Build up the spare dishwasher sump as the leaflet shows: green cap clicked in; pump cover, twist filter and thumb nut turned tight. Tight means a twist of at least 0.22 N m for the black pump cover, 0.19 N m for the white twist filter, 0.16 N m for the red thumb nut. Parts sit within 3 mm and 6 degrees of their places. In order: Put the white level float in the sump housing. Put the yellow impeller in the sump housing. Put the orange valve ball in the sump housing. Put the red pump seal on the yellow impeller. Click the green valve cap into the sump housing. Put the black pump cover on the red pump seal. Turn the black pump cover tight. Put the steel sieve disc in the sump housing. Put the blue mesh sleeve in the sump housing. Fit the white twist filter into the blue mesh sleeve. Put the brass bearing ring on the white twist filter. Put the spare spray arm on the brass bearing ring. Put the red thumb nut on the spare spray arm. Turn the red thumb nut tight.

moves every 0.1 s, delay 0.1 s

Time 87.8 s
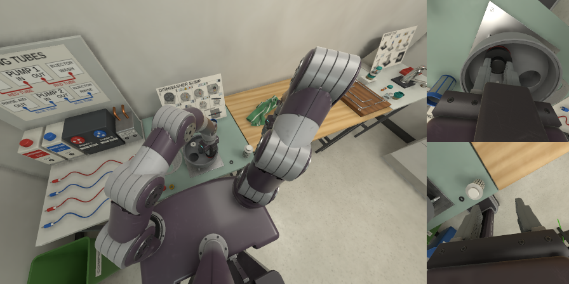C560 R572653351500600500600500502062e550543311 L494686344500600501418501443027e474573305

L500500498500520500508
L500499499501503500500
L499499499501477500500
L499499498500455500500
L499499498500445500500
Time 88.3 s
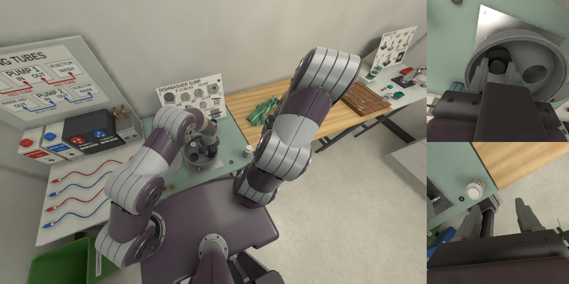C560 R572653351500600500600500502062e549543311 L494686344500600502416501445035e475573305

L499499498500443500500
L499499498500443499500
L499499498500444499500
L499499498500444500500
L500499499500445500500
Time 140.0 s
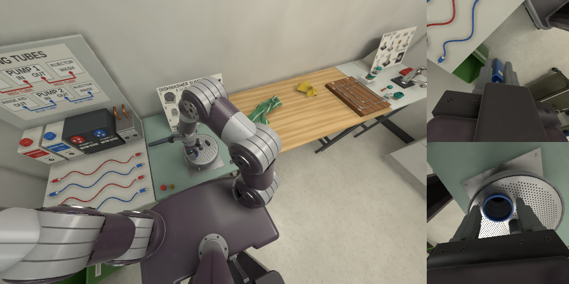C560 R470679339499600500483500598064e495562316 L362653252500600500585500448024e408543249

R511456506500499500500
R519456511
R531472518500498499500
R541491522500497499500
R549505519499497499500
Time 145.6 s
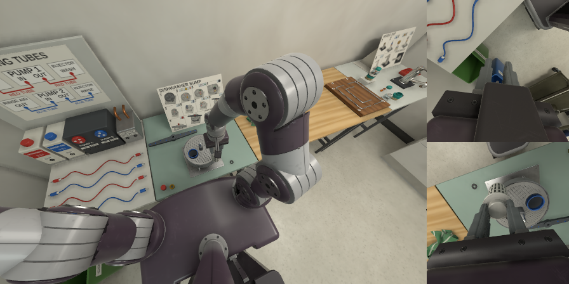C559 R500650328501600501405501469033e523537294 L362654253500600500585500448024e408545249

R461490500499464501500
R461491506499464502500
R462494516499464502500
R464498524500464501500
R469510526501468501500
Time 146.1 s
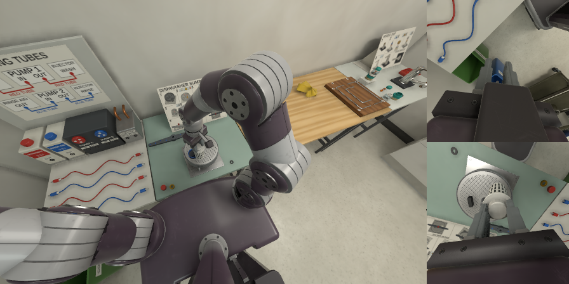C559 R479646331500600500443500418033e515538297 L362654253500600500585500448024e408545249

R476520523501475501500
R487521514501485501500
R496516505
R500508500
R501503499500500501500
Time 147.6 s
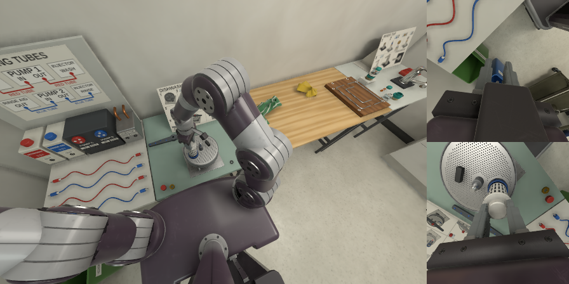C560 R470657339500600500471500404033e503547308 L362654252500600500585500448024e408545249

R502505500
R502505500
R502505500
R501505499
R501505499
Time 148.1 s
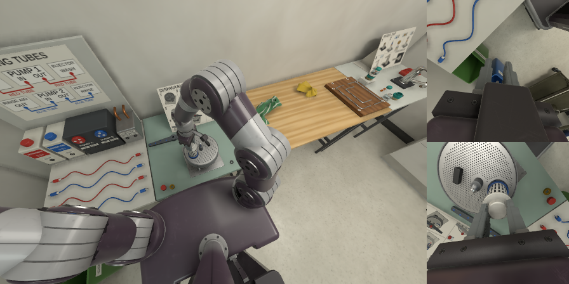C560 R471660339500600500471500404033e502548309 L362654252500600500585500448024e408545249

R501505500
R502505500
R502505500
R501505499
R501505499
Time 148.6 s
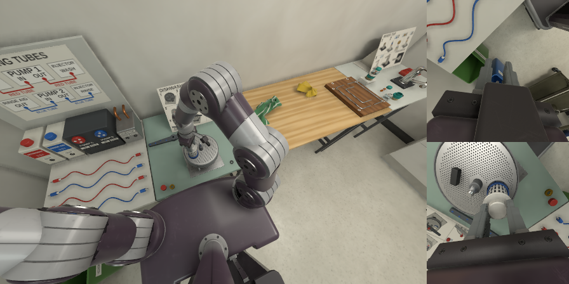C560 R471663339500600500471500404033e501550310 L362654252500600500585500448024e408545249

R501505500
R501505500
R502505500
R502505499
R501505499
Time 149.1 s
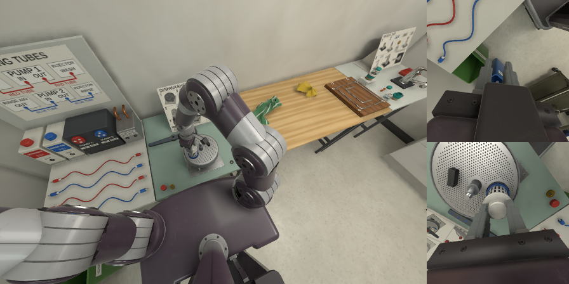C560 R471666339500600500471500404033e499552312 L362654252500600500585500448024e408545249

R501505500
R501505500
R501504500500500501500
R501504500
R502505499
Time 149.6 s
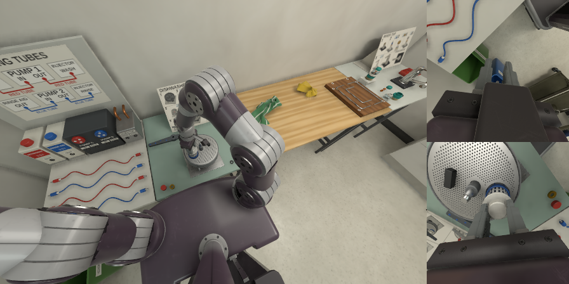C560 R471669339500600500471500404033e498553313 L362654252500600500585500448024e408545249

R502505499
R501505499
R501505500
R501505500
R501505500
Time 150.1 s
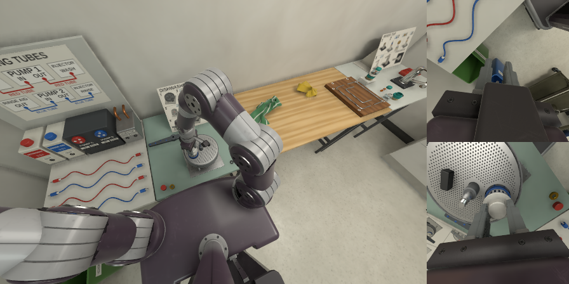C560 R471673339500600500471500404033e497555314 L362654252500600500585500448024e408545249

R502505499
R502505499
R501505499
R501505500
R501505500
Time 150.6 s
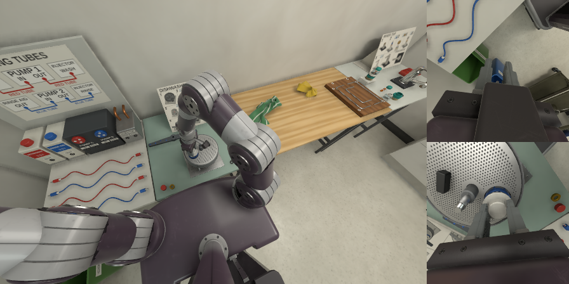C560 R471676339500600500471500404033e495557315 L362654252500600500585500448024e408545249

R501505500
R501505500
R501505499
R501503499
hold
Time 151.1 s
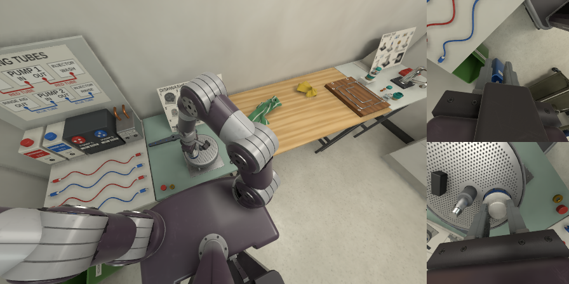C559 R471678339500600500471500404033e494560317 L362654252500600500585500448024e408545249

hold
R501502501500523500500
R501502501500546500500
R502502501500557500500
R502501501500557500500
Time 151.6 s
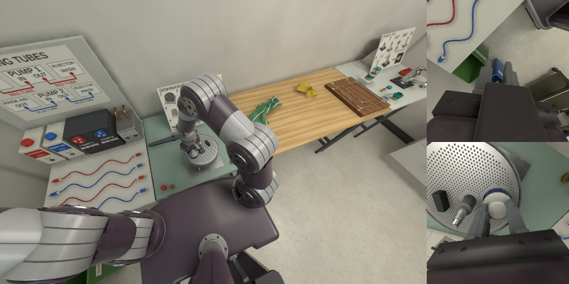C559 R470679340499600500434500425033e494560317 L362654253500600500585500448024e408545249

R502501501500557500500
R502501500500558499500
R502501500500558499500
R502501500500558500500
R502501500500558500500
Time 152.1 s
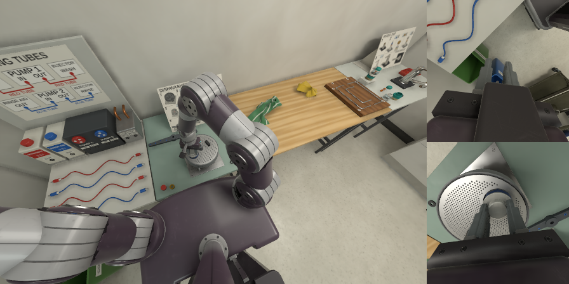C559 R471679339499600500402499519033e494560317 L362654253500600500585500448024e408545249

R502501500500557499500
R502501500500557499500
R502501500500557500500
R501501500500558500500
R501501500499556500500
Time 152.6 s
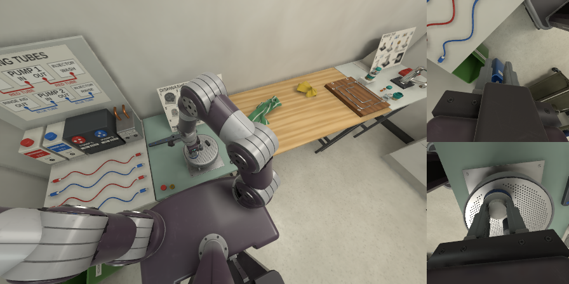C559 R471679339499600501466499594033e494560317 L362654253500600500585500448024e408545249

R501500500499545500500
R501500500500531500500
R501500500500517500500
hold
hold
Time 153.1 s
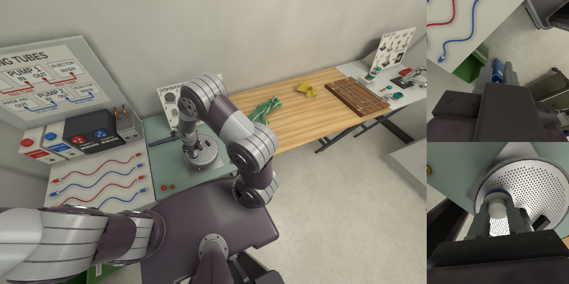C559 R471679339499600500524500597033e494560317 L362654252500600500585500448024e408545249

R501500500500502500510
hold
hold
hold
hold
R502494500
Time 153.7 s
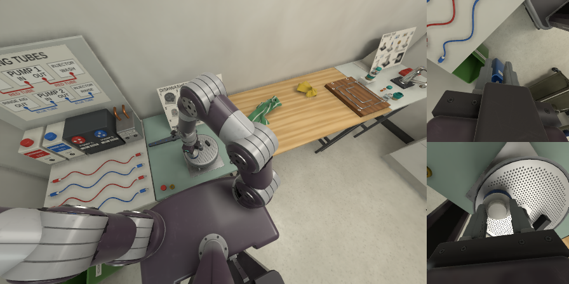C560 R471679339500600500526500597043e494560317 L362654252500600500585500448024e408545249

R500487498500499500509
R494479491500495500500
R487477482500490500500
R479489472500485500500
R473505465499481500500
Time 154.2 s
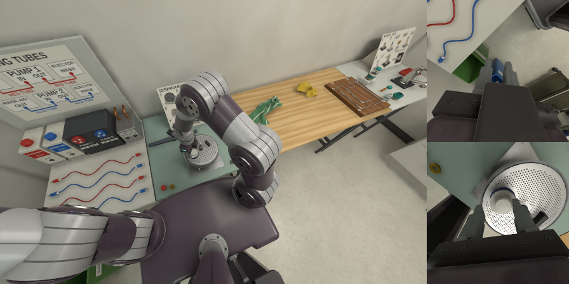C560 R468672335500600501519499598052e495555312 L362654252500600500585500448024e408545248

R471517462499480500500
R471522463499480500500
R472525463499480500500
R472526464499481501500
R473528464499481501500
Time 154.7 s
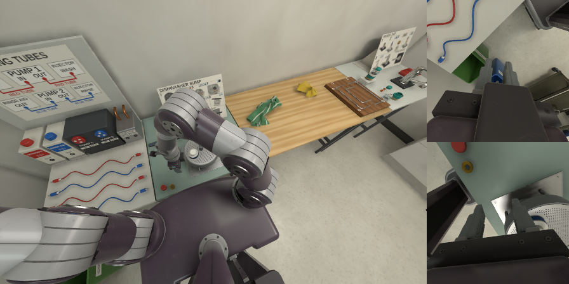C560 R453680317501600500484500599052e483561303 L362654252500600500585500448024e408545249

R475531466499482501500
R479533473499485501500
R484534479500489502500
R492527488500494502500
R498518495
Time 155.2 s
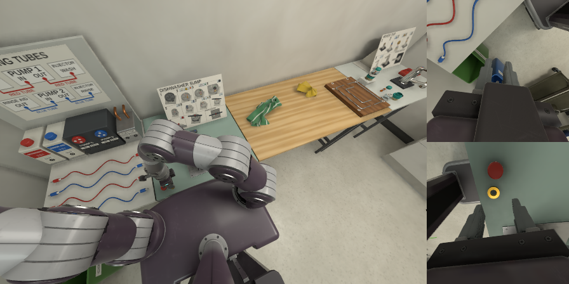C559 R440696302501600500457500590052e469576295 L363654253500600500585500448024e408545249

R501509499
hold
hold
hold
R500504499
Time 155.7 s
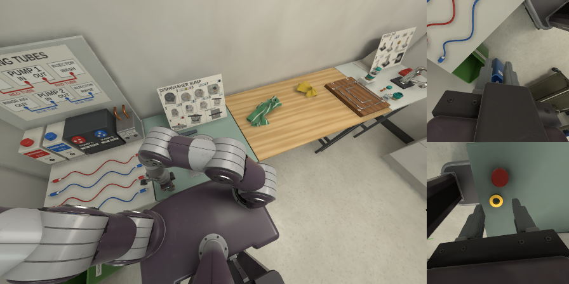C559 R440701300500600500455500590052e467580294 L362654253500600500585500448024e408545249

R500509499
R500514499
R501516498
R501514499
R502511499
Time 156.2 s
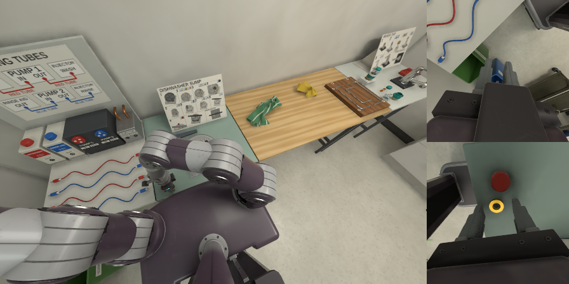C559 R439707300500600500456500590052e466585294 L362654253500600500585500448024e408545249

hold
R501501500
hold
hold
R501499500500500500460
R501499500500500500460
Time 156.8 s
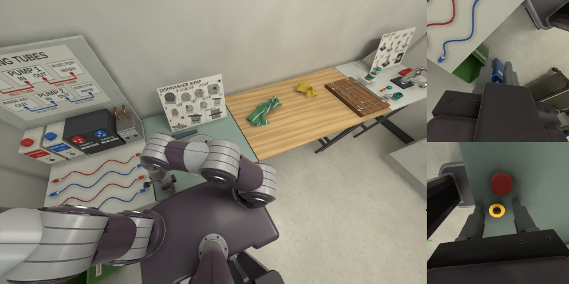C559 R439710300500600500456500590052e465588294 L362654253500600500585500448024e408545249

R501499500500500500460
R501499499500500500490
R501498500500500500490
R502494501500500501490
R504488502
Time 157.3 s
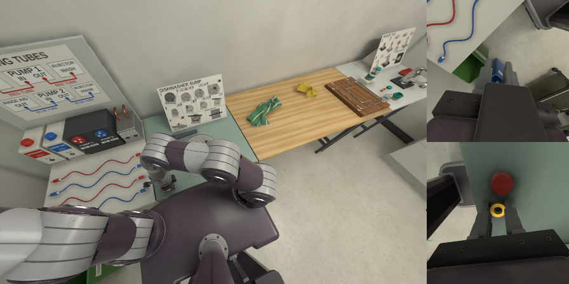C559 R439710300500600500455500590026e465588294 L363654253500600500585500448024e408545249

R511478507
R518470513
R525466519500501499500
R530465522
R532465523500502499500
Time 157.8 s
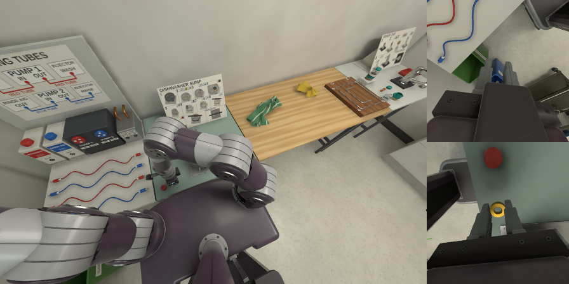C559 R447696306499600500456500590026e471576298 L363654253500600500585500448024e408545249

R532465524
R532465524500502499500
R533465524
R532466525
R532466526500501498500
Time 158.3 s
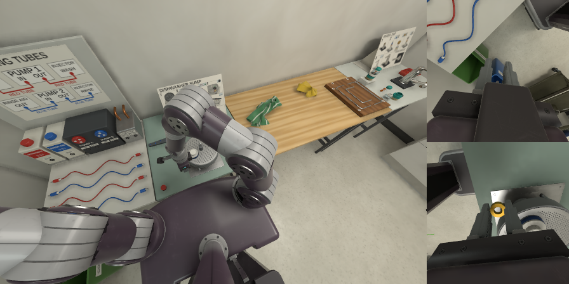C559 R464678319498600500459500591026e488559304 L362654252500600500585500448024e408545249

R531467528500502498500
R530468530501502499500
R527470533501502499500
R524474537500502499500
R515486539500502499500
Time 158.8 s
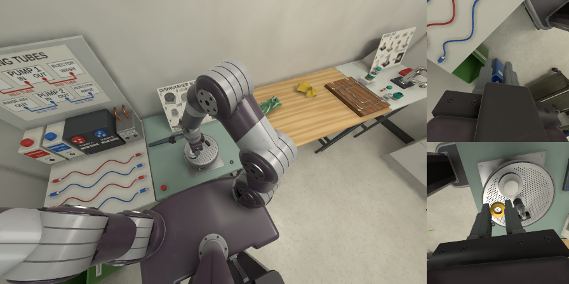C559 R478661335499600500461500592026e505547307 L362654252500600500585500448024e408545249

R507498538
R503507527
R502510512
R502507503
R501502500
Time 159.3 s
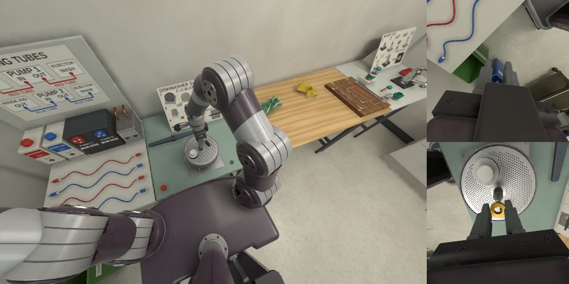C560 R481662348500600500463500593026e507549314 L362654252500600500585500448024e408545248

hold
hold
hold
R501501500
R500504499
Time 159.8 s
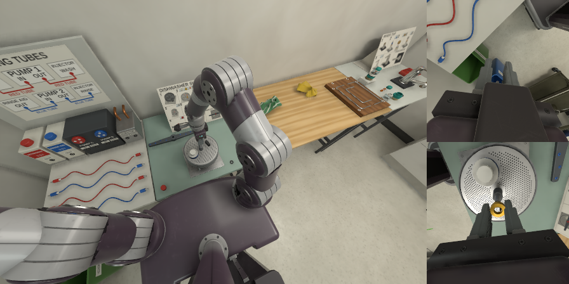C560 R481662348500600500463500593026e506549315 L362654252500600500585500448024e408545249

R500505499
R501505499
R501505499
R502505499
R502505500
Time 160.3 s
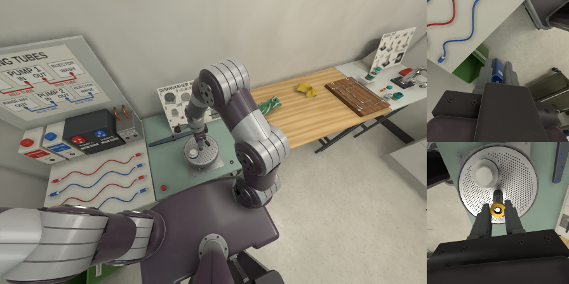C560 R481665348500600500463500593026e505551316 L362654252500600500585500448024e408545249

R502505500
R501505500
R501505499
R501505499
R501505500
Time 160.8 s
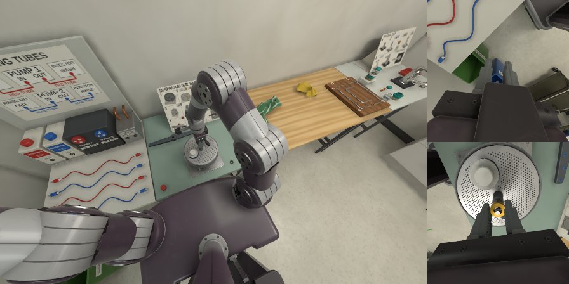C560 R481669348500600500463500593026e504553317 L362654252500600500585500448024e408545249

R501505500
R501505500
R501505500
R501505500
R501505500
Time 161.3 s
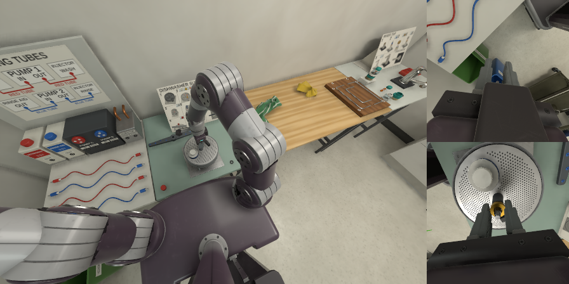C560 R481672348500600500463500593026e503555319 L362654252500600500585500448024e408545249

R501505500
R501505500
R501506500
R501504500
hold
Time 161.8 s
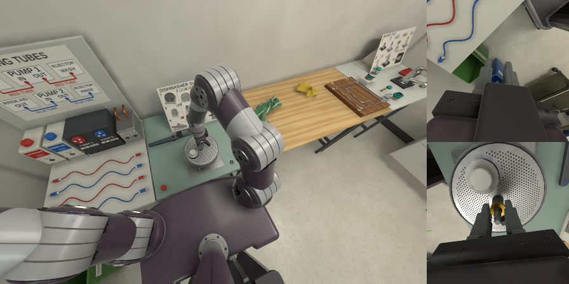C559 R481675348500600500463500593026e502557321 L362654252500600500585500448024e408545249

hold
R501499500
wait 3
R501499500500500500511 L503501505500501500540
L506503512500502500540
L511508523500504500540
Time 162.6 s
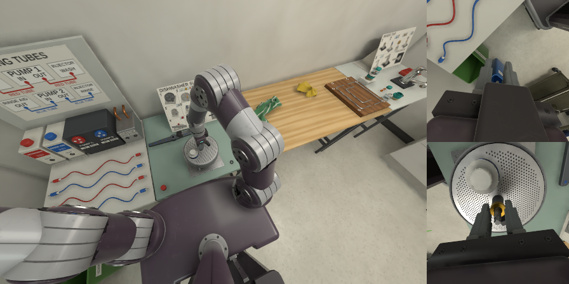C559 R481674348500600500463500593037e502557321 L362654253500600500585500447025e408545249

L515511533500505500512
R502496500 L518514541500506501500
R504490500500501500500 L519515545501507501500
R513484503500502500500 L520516547501508500500
R525482507500504500500 L520515546501508500500
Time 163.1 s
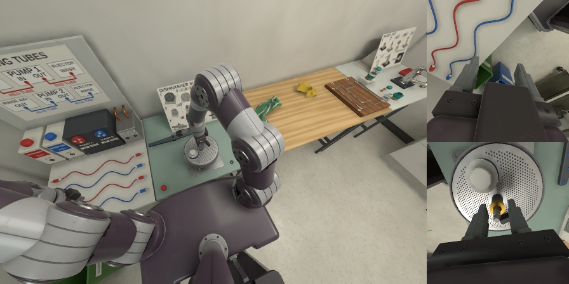C560 R481673348500600500463500593037e503556319 L369661271500600499580500440068e408547258

R536488511500506500500 L520515546501508500500
R544495514500507500500 L520516547501507500500
R548501516500507500500 L520516548501507500500
R548505515500507500500 L519515547501507500500
R544506513500506499500 L519516548502508500500
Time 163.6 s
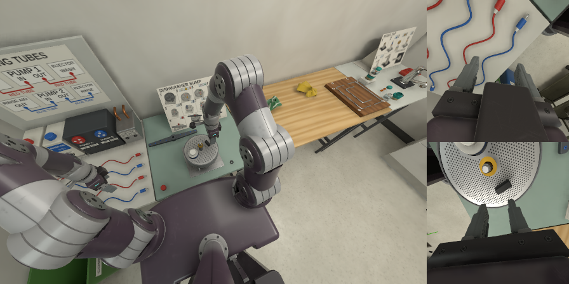C560 R499668354499600500473500596037e514551321 L379670296500600499571499429068e408553274

R537506511500505499500 L519516547502508500500
R527504508500504499500 L519516547501507500500
R518502505500503499500 L519516547501507500500
L519516547501508499500
R503500500 L518516547502508499500
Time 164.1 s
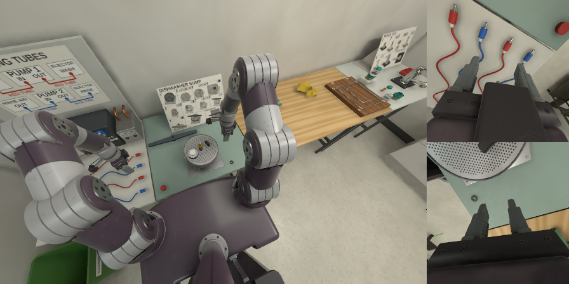C560 R516671360499600499481501598037e523553325 L389679321499600499561500420068e411563291

L518516547502508500500
L518516546501507500500
L519516547501507500500
L519516548501507500500
L519516548502508500500
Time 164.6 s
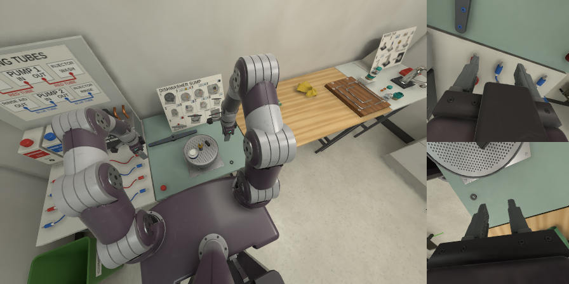C560 R517671360500600500482500598037e524553325 L399688345500600499549499413068e417576306

L518516547502508500500
L517515543501507500500
L516513539501506500500
L511509528502504500500
L506506518502503500500
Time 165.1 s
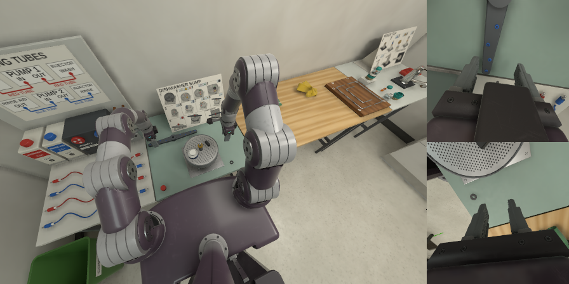C560 R517671360500600500482500598037e524553325 L408696369500600499538499407068e423595318

L503502509
hold
hold
hold
hold
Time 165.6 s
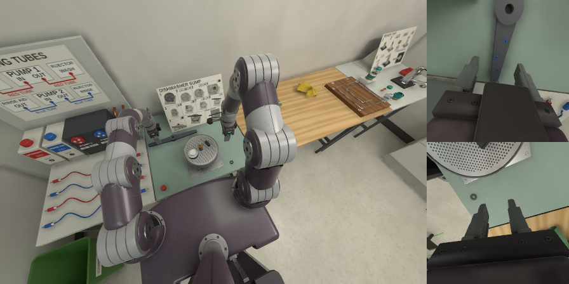C560 R517671360500600499482501598037e524553325 L410698374500600500535500406068e424599320

hold
R499499498 L499499498
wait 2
L500499499
hold
B500499500
B500490500
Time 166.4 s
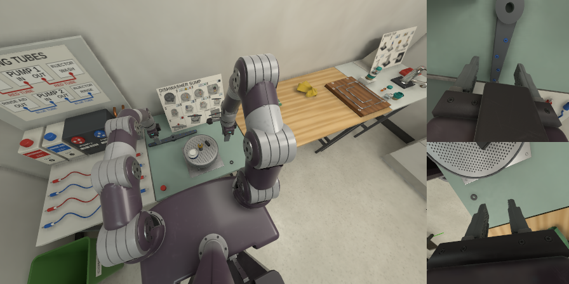C560 R517671359500600499482501598037e523553325 L409698374500600500535501406068e424599319

B500475500
B501461500
B501454499
B501457499
B500468499
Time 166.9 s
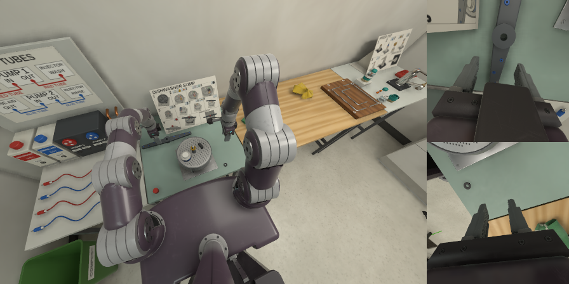C560 R517671360500600499481501598037e525553326 L410698374500600501535501406068e425599320

B500485500
R492496495501500499500
R493497496
hold
hold
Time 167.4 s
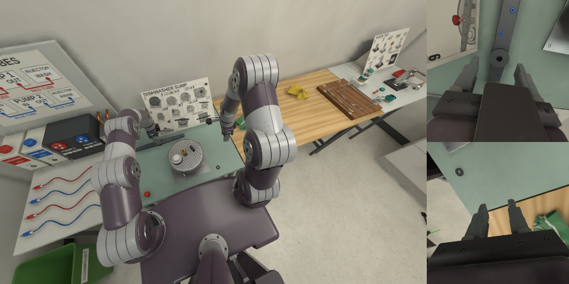C560 R516670359500600500481500598037e524553325 L409698374500600501535501406068e424599320

hold
hold
hold
hold
hold
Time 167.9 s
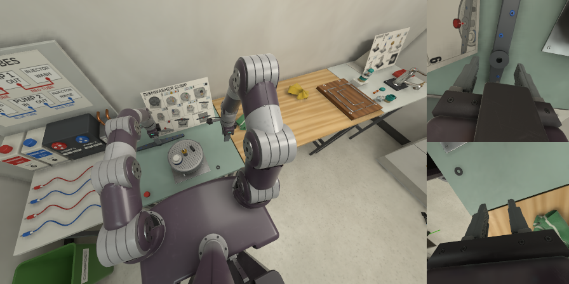C560 R516671359500600500482500598037e523553325 L409698374500600500535501406068e424599319

hold
L501505498
L500511497
L499517496
L499519497
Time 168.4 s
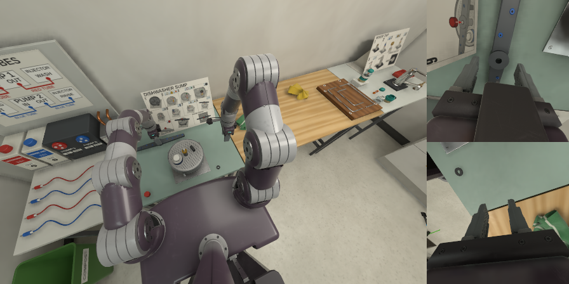C560 R517671359500600500482500598037e523553325 L409700373500600500535500406068e424601320

L500517498
L500513498
L500507499
hold
hold
